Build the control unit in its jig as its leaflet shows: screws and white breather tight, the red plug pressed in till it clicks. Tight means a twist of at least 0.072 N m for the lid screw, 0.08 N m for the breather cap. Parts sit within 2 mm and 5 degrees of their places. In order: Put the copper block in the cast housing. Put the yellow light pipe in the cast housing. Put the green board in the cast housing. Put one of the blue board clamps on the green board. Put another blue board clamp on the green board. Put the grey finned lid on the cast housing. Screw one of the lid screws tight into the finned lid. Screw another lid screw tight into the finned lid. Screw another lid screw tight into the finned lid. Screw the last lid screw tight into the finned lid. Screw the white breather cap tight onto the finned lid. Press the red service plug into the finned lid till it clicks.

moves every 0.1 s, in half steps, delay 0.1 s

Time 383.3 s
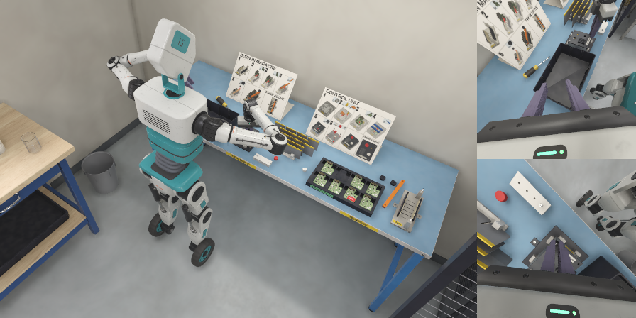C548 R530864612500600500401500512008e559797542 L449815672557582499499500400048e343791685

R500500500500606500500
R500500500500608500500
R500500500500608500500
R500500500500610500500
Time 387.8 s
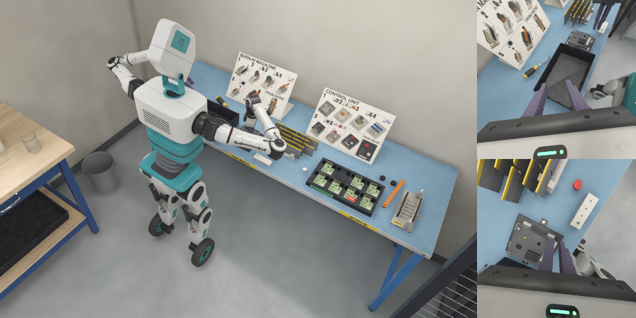C548 R534854606500600500481500402013e558800537 L449815672558582499499500400048e343791685

R528502458500426500500
R530508458500426500500
R529514460498426500500
R527522464500426500500
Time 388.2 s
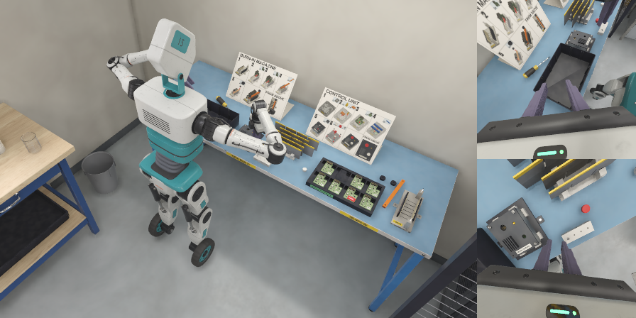C548 R541855597500600500537500407025e556794525 L449815672558582499499500400048e343791685

R524528470500428500500
R516532478500438500500
R506530489500450500500
R501516496500472500500
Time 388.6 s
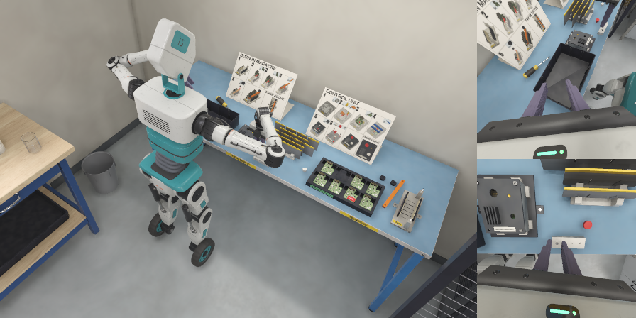C548 R545861591499600500577500436025e553791517 L449815672558582499499500400048e343791685

hold
R502500500
hold
R500502500
R498510500
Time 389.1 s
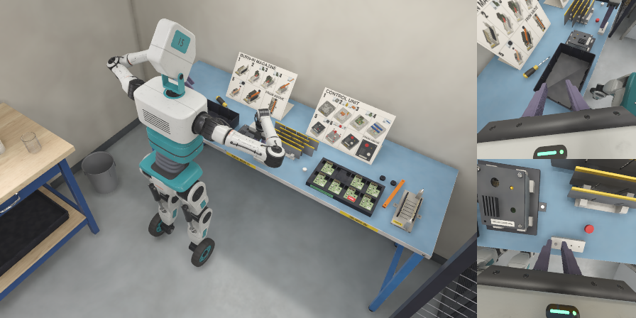C548 R545863591500600500582500442025e553791517 L449815672557582499499500400048e343791685

R498518500
R500522500
R500522498500500498500
R500520500
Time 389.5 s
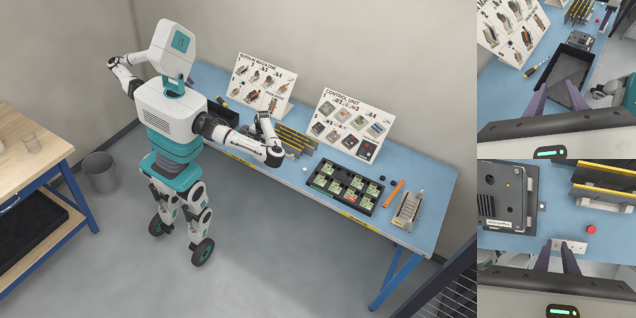C548 R545867591500600500582500442025e553791517 L449815672557582499499500400048e343791685

R500518500
hold
hold
hold
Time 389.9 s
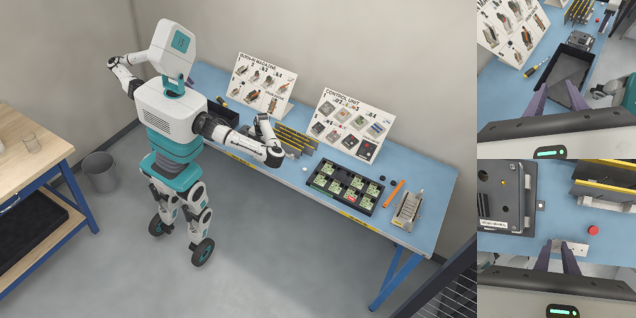C548 R545869591500600500582500442025e553792517 L449815672557582499499500400048e343791685

R500500500500500500475
hold
hold
hold
hold
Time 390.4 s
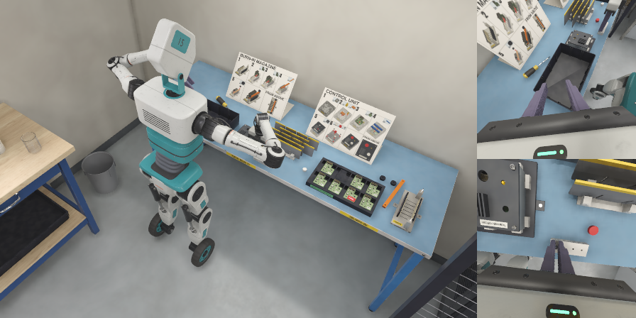C548 R545869591500600500582500442008e553792517 L449815672557582499499500400048e343791685

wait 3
R500484502500492500500
R495466505500480500500
R485458514500450500500
R474460524500422500500
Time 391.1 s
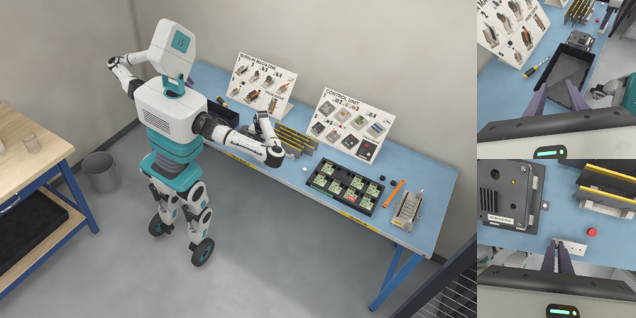C548 R544865592501600500588500453008e553792517 L449815672557582499499500400048e343791685

R466468533500412502500e515512543
R461474538500410502500
R459480540500408500500
R456484541500408500500
